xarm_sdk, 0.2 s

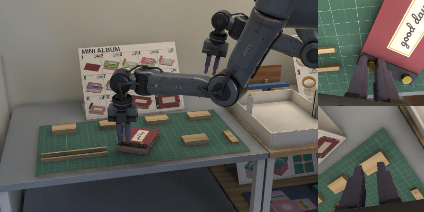R 278 -262 191, 17 0 -99, -99 0 -17, 22. L 516 140 55, 0 0 -100, -98 -19 0, 15. Base. Camera 80 1380 702, 23 -90 -37, -97 -24 -1
right.set_servo_cartesian([278.3, -261.8, 191.2, -170.1, 0.1, -90.2])
right.set_gripper_position(197)
left.set_servo_cartesian([516.0, 140.0, 54.7, 179.8, 0.1, -79.0])
left.set_gripper_position(132)
base.move(0.0, 0.0, 0.0)

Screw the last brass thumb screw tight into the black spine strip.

right.set_servo_cartesian([278.2, -261.6, 191.2, -170.1, 0.1, -90.2])
left.set_servo_cartesian([515.5, 140.0, 53.7, 179.8, 0.1, -107.7])
left.set_gripper_position(89)
base.move(0.1, 0.0, 0.0)
